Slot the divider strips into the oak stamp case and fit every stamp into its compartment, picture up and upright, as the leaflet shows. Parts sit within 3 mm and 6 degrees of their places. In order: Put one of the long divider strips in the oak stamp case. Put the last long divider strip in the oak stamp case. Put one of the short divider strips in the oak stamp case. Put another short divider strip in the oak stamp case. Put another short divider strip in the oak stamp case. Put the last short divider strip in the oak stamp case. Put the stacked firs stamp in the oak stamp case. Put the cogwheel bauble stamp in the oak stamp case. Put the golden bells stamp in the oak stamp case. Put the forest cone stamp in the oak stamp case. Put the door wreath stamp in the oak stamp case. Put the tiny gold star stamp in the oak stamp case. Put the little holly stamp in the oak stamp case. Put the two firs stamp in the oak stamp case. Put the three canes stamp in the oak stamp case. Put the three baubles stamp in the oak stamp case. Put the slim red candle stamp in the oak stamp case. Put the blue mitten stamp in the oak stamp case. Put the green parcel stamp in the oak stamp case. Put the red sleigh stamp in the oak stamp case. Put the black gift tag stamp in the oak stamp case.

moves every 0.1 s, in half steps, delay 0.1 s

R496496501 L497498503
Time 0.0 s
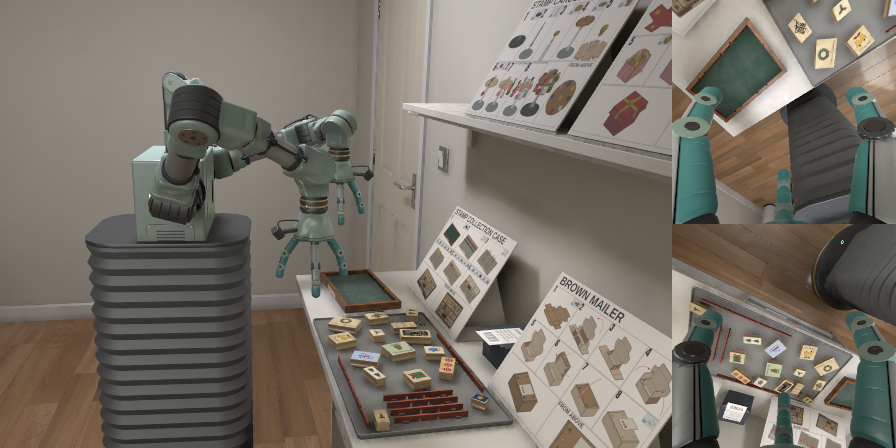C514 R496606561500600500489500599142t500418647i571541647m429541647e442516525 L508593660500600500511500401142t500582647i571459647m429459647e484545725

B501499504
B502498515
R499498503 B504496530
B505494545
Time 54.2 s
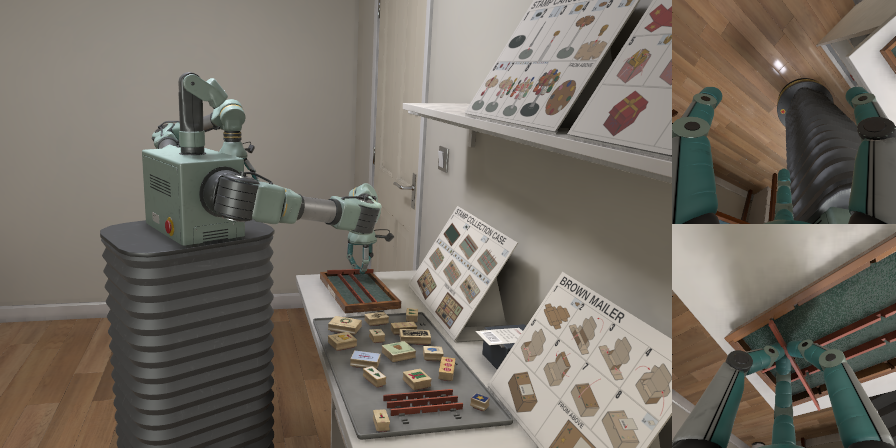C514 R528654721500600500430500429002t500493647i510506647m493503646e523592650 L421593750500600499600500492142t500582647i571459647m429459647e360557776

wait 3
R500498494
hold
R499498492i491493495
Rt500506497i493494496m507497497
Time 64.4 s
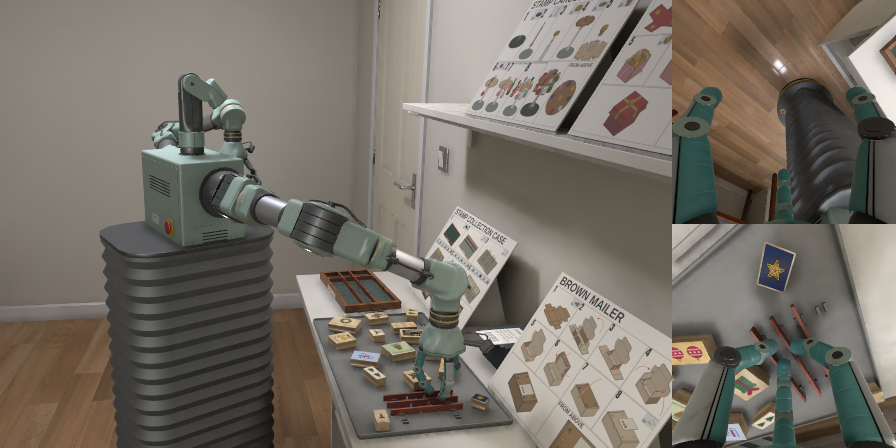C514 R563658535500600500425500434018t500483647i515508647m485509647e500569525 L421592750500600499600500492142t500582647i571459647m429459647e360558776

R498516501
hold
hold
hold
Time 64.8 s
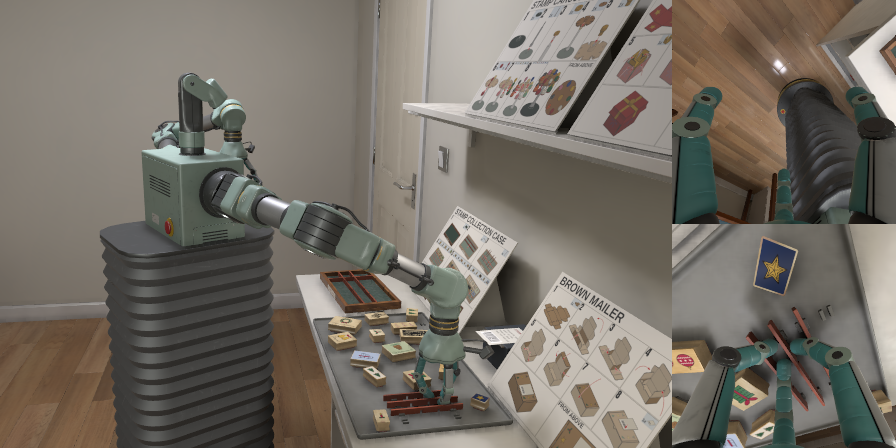C514 R563661535500600500425500434018t500483647i515508647m485509647e501570526 L421592750500600499600500492142t500582647i571459647m429459647e360558776

hold
Rt500506500i495498500m504498500
hold
Rt500506500i495497500m504497500
Rt500506500i495497500m505497500
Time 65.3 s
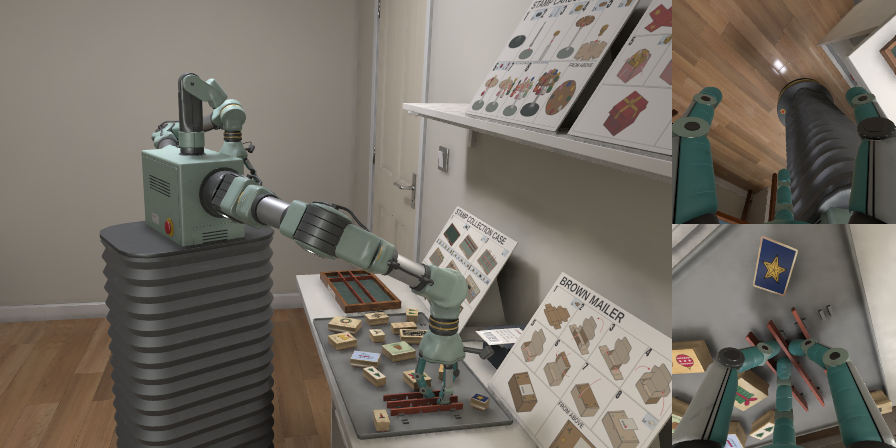C514 R563661535500600500425500434014t500486647i513508647m487508647e501570526 L421592750500600499600500492142t500582647i571459647m429459647e360558776

Rt500506500i500499500
Rt500507499m505497500
Rm505497500
Rt500503498i494496497m503498498
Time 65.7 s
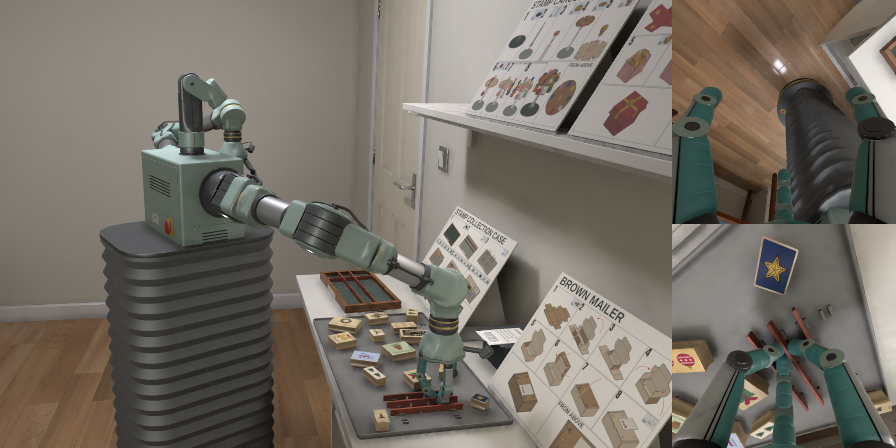C514 R563661535500600500425500434005t500493648i512507648m492505647e501570526 L421592750500600499600500492142t500582647i571459647m429459647e360558776

Rt500506496i490494495m507496495
R497498499t500508496i488493494m508495494
R497490499
R496476499
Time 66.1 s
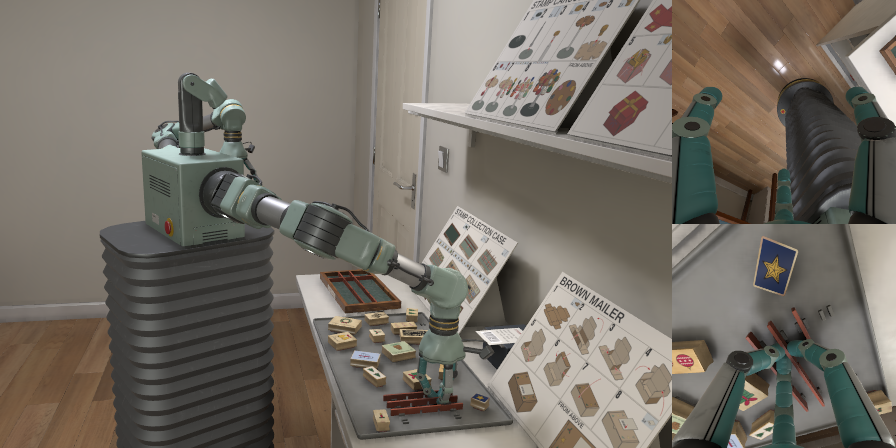C514 R563661535500600500425500434002t500494647i511507647m493504646e501570526 L421592750500600499600500492142t500582647i571459647m429459647e360558776

R496454508t500507496
R493430523e480488485
R489420554e481490487
R481426595e489496493
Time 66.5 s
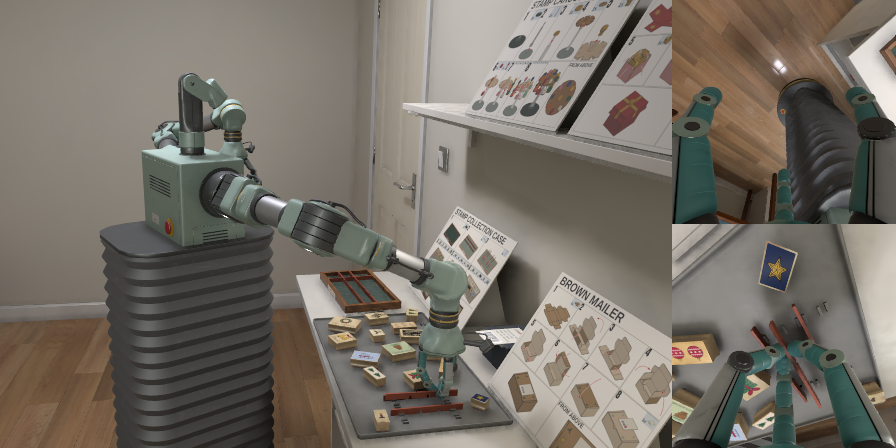C514 R563656536500600500425500434002t500494647i510507647m493504646e499568525 L421592750500600500600500492142t500582647i571459647m429459647e360558776

R473446629500498500500
R470468651
R467484661
R466492665
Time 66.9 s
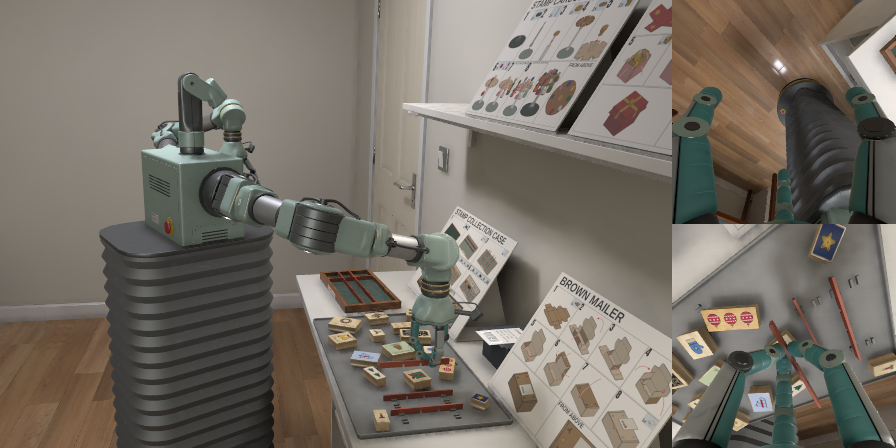C514 R560646553500600500426500433002t500494647i510507647m493504646e499568525 L421592750500600500600500492142t500582647i571459647m429459647e360557776

R466496665
R466496665502498499500
R466496665
R466496665
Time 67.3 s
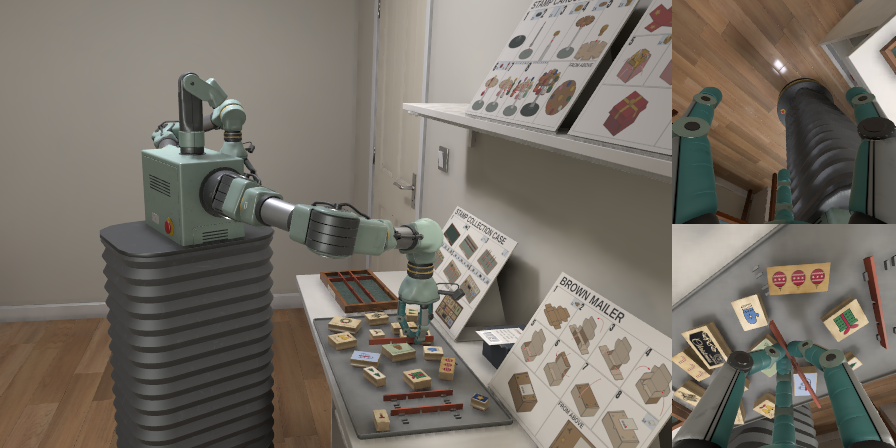C514 R555646580500600500426500433002t500494647i510507647m493504646e507572531 L421592750500600499600500492142t500582647i571459647m429459647e360557776

R466496665500498500500
R466496665501496502500e583540603
R466498665e583534616
R466498665e577534624
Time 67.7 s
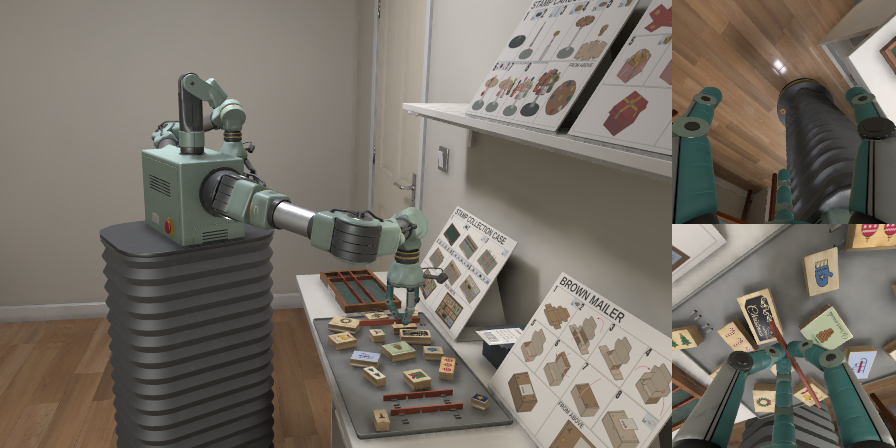C514 R550645606500600500427500432002t500494647i510507647m493504646e519578543 L421592750500600499600500492142t500582647i571459647m429459647e360557776

R466496665500498500500
R466496663
R466496665502498499500
R466498663502496499500
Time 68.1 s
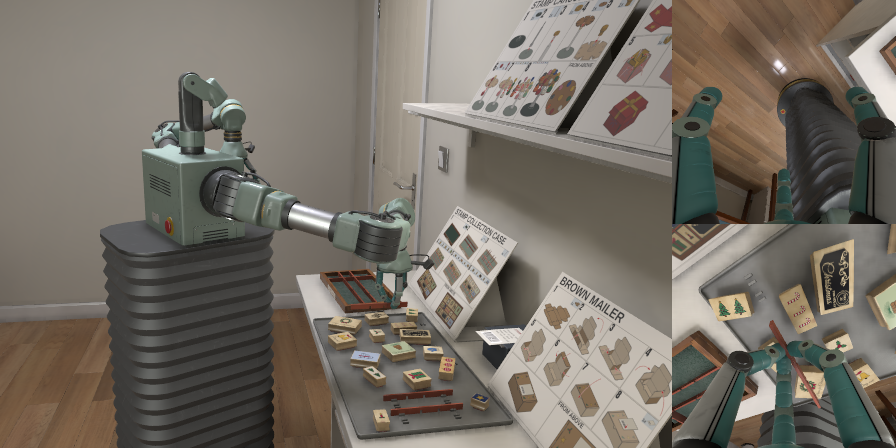C514 R546645632500600500428500431002t500494647i510507647m493504646e531583563 L421592750500600500600500492142t500582647i571459647m429459647e360557776

R466498665
R466496663
R466496665
R466496663500498500500
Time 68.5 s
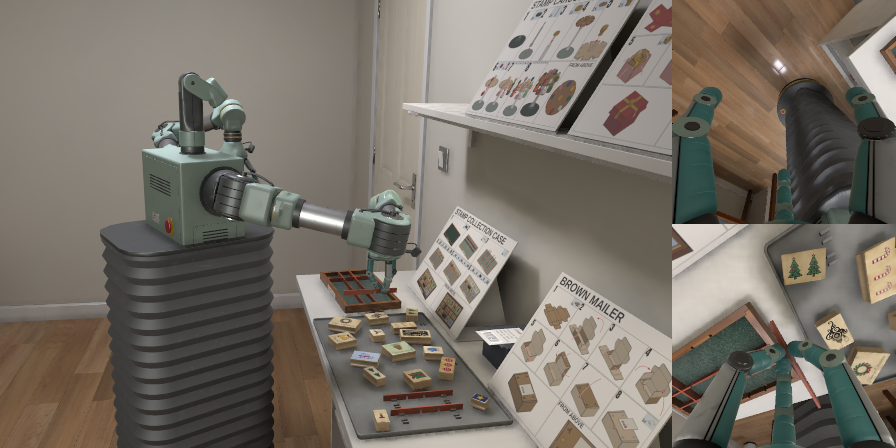C514 R541645658500600500429500430002t500494647i510507647m493504646e537587588 L421592750500600499600500492142t500582647i571459647m429459647e360557776

R467498662
R467496662
R469500656501498497500
R470504645
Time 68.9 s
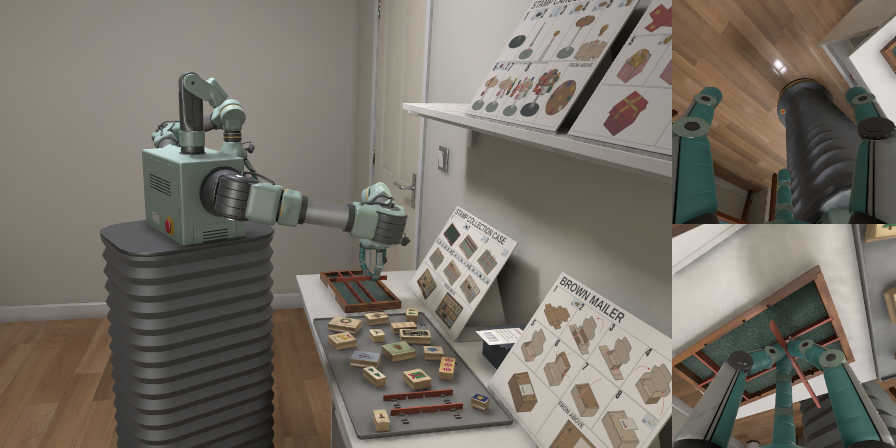C514 R536645685499600500429499429002t500494647i510507647m493504646e537588614 L421593750500600499600500492142t500582647i571459647m429459647e359557776

R474514625
R479522602502498499500
R484528573
R489532544
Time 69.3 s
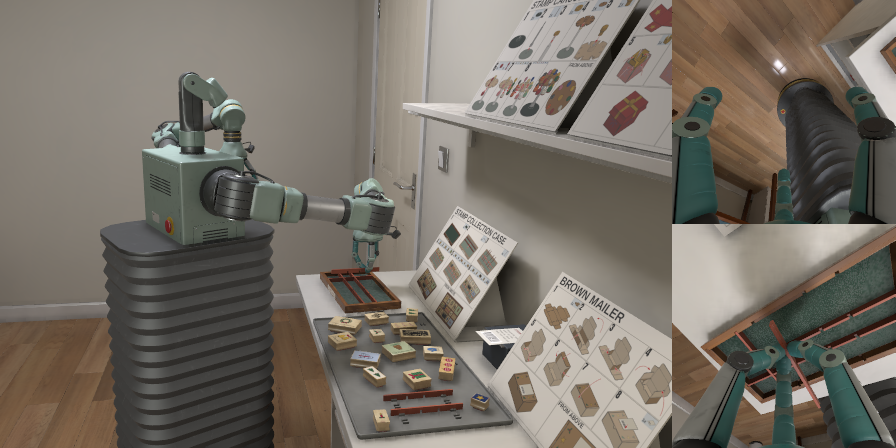C514 R532647707500600500430500429002t500494647i510507647m493504646e531588636 L420593751500600499600500493142t500582647i571459647m429459647e359557776

R494528521
R498522507
R500514500
R499508498
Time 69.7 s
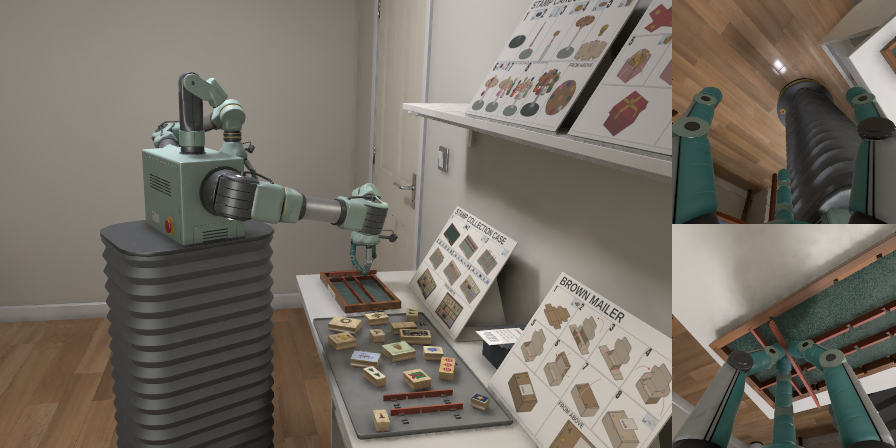C514 R531652713500600500430500428002t500494647i510507647m493504646e528590642 L421592750500600499600500492142t500582647i571459647m429459647e360557776

hold
hold
R499500496
hold
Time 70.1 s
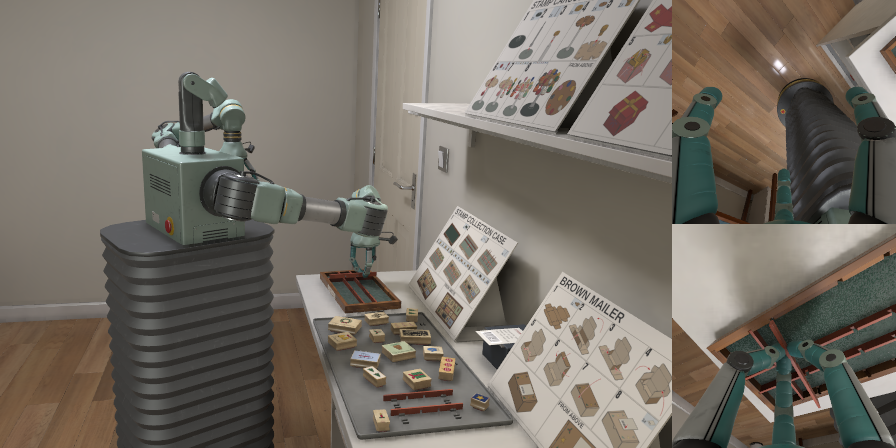C514 R531654713500600500430500428002t500494647i510507647m493504646e527591642 L421593750500600499600500492142t500582647i571459647m429459647e360557776

hold
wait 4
R500498494
hold
hold
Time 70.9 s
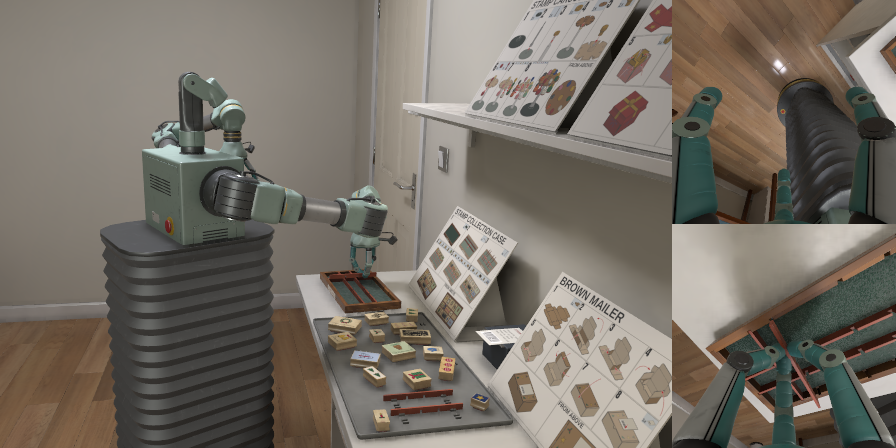C514 R531654713500600500430500428002t500494647i510507647m493504646e527591642 L421593750500600499600500492142t500582647i571459647m429459647e360557776

hold
R499496496
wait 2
R499498498497496499500
R500502500493492498500
